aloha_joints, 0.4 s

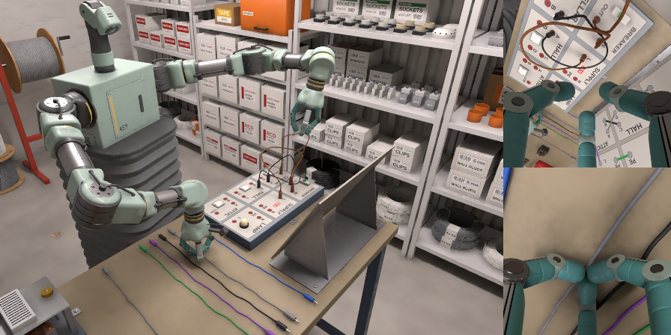R joints 76 32 -106 106 -134 84 -19, 434 -132 -1, 0 0 -100, -28 -96 0, 3, tips 0 -11 132, 8 5 132, -7 4 132. L joints 100 34 -92 52 -119 130 24, 593 301 290, -16 -19 -97, 61 75 -24, 29, tips 0 22 147, 19 -11 147, -19 -11 146. Torso joints 449. Base. Camera 1012 -833 841, -41 76 -50, 88 47 -1
[1.752, 0.600, -1.608, 0.903, -2.080, 2.265, 0.418, 0.20, 0.000, 0.022, 0.147, 0.019, -0.011, 0.147, -0.019, -0.011, 0.146, 1.320, 0.552, -1.852, 1.852, -2.332, 1.474, -0.327, 0.02, 0.000, -0.011, 0.132, 0.008, 0.005, 0.132, -0.007, 0.004, 0.132, 0.449, 0.000, 0.000, 0.000]

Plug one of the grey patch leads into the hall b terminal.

[1.751, 0.597, -1.609, 0.897, -2.080, 2.265, 0.414, 0.20, 0.000, 0.022, 0.147, 0.019, -0.011, 0.147, -0.020, -0.011, 0.147, 1.319, 0.551, -1.853, 1.848, -2.331, 1.472, -0.330, 0.00, 0.000, -0.004, 0.132, 0.004, 0.002, 0.132, -0.001, 0.001, 0.133, 0.449, 0.000, 0.000, 0.000]
